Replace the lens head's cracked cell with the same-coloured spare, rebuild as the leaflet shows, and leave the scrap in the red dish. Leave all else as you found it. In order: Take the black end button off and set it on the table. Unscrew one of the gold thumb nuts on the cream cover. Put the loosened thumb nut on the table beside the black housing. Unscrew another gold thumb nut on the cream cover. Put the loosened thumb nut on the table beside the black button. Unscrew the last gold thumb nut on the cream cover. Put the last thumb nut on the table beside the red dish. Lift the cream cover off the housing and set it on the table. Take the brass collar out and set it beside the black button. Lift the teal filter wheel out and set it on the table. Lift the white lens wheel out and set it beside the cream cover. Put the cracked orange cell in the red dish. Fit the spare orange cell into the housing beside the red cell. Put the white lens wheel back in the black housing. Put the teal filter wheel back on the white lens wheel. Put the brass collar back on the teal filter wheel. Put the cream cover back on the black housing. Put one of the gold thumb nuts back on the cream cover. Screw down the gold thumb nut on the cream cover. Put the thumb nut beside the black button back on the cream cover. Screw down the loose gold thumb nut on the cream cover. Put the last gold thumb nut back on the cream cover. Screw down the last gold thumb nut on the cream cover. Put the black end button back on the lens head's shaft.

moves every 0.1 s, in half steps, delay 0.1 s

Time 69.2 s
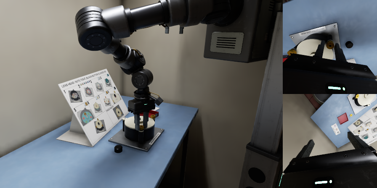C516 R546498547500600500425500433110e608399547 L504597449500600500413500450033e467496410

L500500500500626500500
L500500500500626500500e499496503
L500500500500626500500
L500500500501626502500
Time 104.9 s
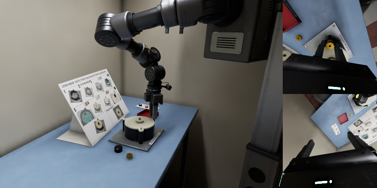C516 R546498547500600500425500433110e608399547 L518597481500600500510500400032e470496458

L502500499500576500500
L502500499500534500500
hold
hold
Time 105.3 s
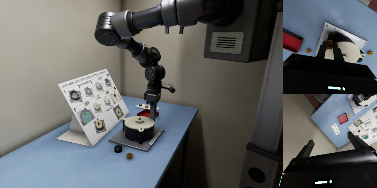C516 R546498547500600500425500433110e608399547 L518597481500600500475500403024e470495458

hold
L500500500500450500500
L500500500500402500500e499502498
L500500500500376500500
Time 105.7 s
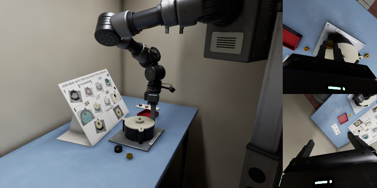C516 R546498547500600500425500433110e608399547 L518597481500600500496500400023e470496458

L500500500500374500500
L500500500500374500500
L500500500502374499500
L500500500502374499500e501506493
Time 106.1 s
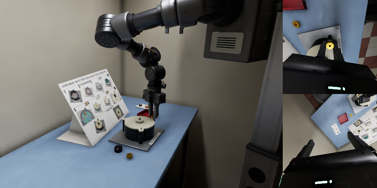C516 R546498547500600500425500433110e608399547 L518597481500600500574500432023e470497457

L500500500502372499500
L500500500500374500500
L500500500500376500500
L500500500500376500500e501506497
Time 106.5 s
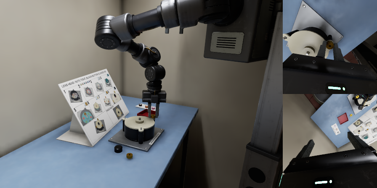C516 R546498547500600500425500433110e608399547 L518597481500600500597500524023e470499455

L500500500500374500500
L500500500502372499500
L500500500502374499500e501506493
L500500500502374499500
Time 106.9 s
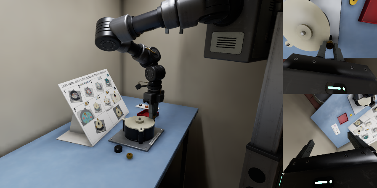C516 R546498547500600500425500433110e608399547 L518597481500600500553500585023e470500454

L500500500502374499500
L500500500502374499500
L500500500502374499500e500502496
L500500500502374499500
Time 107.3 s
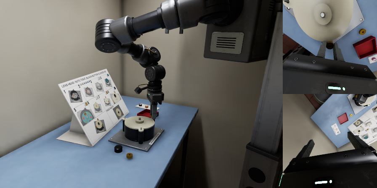C516 R546498547500600500425500433110e608399547 L518597481500600500469500595023e470502453

L500500500502374499500
L500500500500372500500
L500500500500374500500
L500500500502374499500e500502496
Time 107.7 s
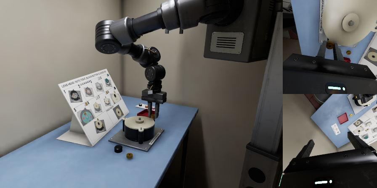C516 R546498547500600500425500433110e608399547 L518597481500600500407500537023e471503452

L500500500502382499500
L500500500500424500500
L500500500500468500510
L500500500500494500509
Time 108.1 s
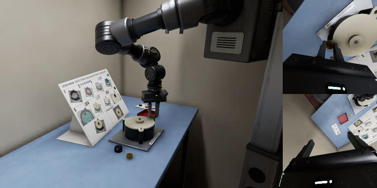C516 R546498547500600500425500433110e608399547 L518597481500600500404500472023e471504451

hold
hold
L503500501500508500500
L503500501500548500500
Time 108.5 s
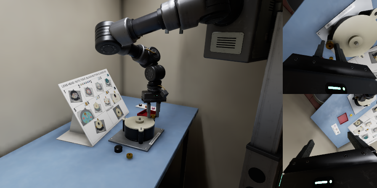C516 R546498547500600500425500433110e608399547 L518597481500600500404500471033e471504451

L500500500500594500500
L500500500500620500500
L500500500500624500500e498490505
L500500500500626500500
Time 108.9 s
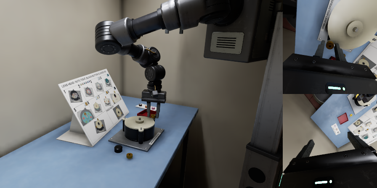C516 R546498547500600500425500433110e608399547 L518597481500600500406500534032e471504451

L500498500500626500500
L500498500501628502500
L500500500501626502500e499492507
L500500500498626501500
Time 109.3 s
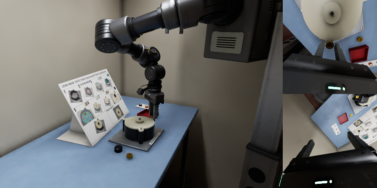C516 R546498547500600500425500433110e608399548 L518597481500600501465499594032e470502452

L500500500498626501500
L500500500500626500500
L502500499500626500500e497488506
L500500500500626500500
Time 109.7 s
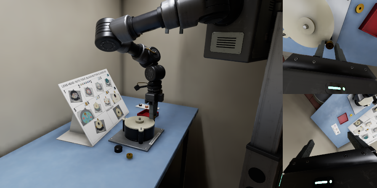C516 R546498547500600500425500433110e608399547 L518597481500600500550500586032e470501454

L500498500500626500500
L500500500500626500500
L500500500500626500500
L500500500500626500500e500490509
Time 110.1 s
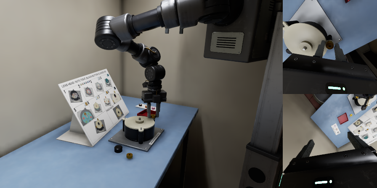C516 R546498547500600500425500433110e608399547 L518597481500600500598500517032e470499455

L500498500500626500500
L502498499500626500500
L502500499500626500500
L500500500500626500500e500488509
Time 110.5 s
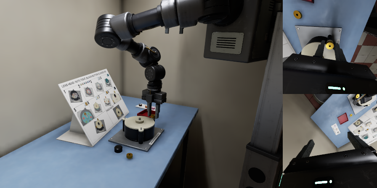C516 R546498547500600500425500433110e608399547 L518597481500600500576500435032e470497456

L500500500500626500500
L500500500500626500500
L500500500500620500468
L500500500500578500500
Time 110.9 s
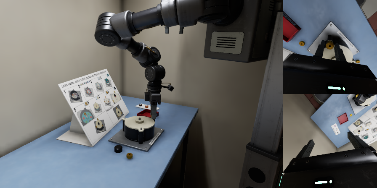C516 R546498547500600500425500433110e608399548 L518597481500600500490500401027e470496458

L500500500500532500500
hold
hold
hold
L500500500500452500500
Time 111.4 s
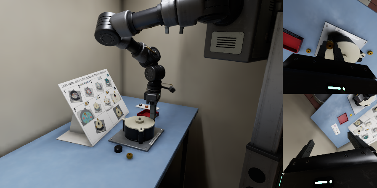C516 R546498547500600500425500433110e608399548 L518597481500600500476500403023e470495458

L500500500500402500500e500502500
L500500500500376500500
L500500500500376500500
L500500500500374500500
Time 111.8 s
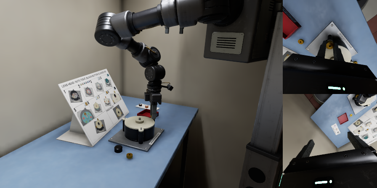C516 R546498547500600500425500433110e608399547 L518597481500600500539500408023e470497457

L500500500500374500500e500506496
L500500500500372500500
L500500500500374500500
L500500500502374499500
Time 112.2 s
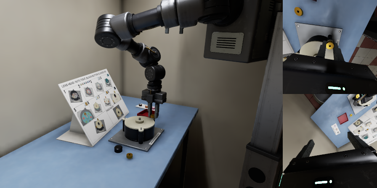C516 R546498547500600500425500433110e608399547 L518597481500600500592500460023e470498456

L500500500502374499500e501504493
L500500500500374500500
L500500500500374500500
L500500500500374500500
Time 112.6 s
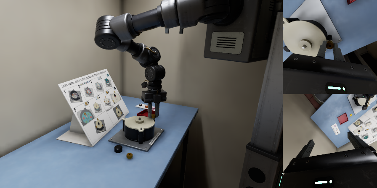C516 R546498547500600500425500433110e608399548 L518597481500600500584500554023e470500454

L500500500500374500500e500506496
L500500500500374500500
L500500500502372499500
L500500500502374499500e501506493
